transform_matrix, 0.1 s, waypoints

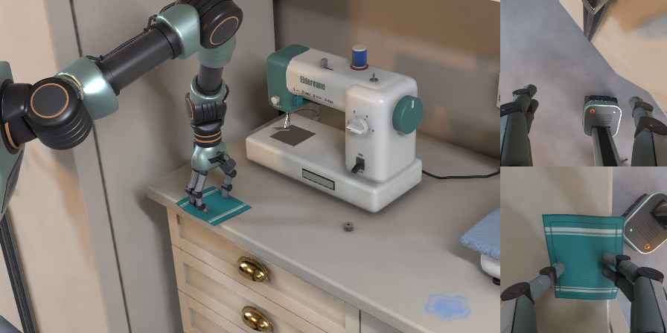R 416 -453 17, -1 1 -100, -69 73 1, 53, tips 0 -36 145, 12 33 147, -12 34 147. L 656 237 24, 0 0 -100, 0 -100 0, 126, tips 0 75 145, 12 -74 147, -12 -74 147. Camera -1183 -598 1015, 87 3 -50, 0 -100 -7
right matrix: -0.726 -0.688 -0.006 0.416 -0.688 0.726 0.009 -0.453 -0.002 0.011 -1.000 0.017; gripper: 0.053; thumb: 0.000 -0.036 0.145; index: 0.012 0.033 0.147; middle: -0.012 0.034 0.147
left matrix: 1.000 0.001 -0.002 0.656 0.001 -1.000 0.001 0.237 -0.002 -0.001 -1.000 0.024; gripper: 0.126; thumb: 0.000 0.075 0.145; index: 0.012 -0.074 0.147; middle: -0.012 -0.074 0.147

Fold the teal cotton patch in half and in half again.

right matrix: -0.722 -0.692 -0.007 0.415 -0.692 0.722 0.008 -0.452 -0.001 0.011 -1.000 0.015; gripper: 0.054; index: 0.012 0.036 0.147; middle: -0.012 0.036 0.147
left matrix: 1.000 0.001 -0.001 0.657 0.001 -1.000 0.001 0.238 -0.001 -0.001 -1.000 0.024
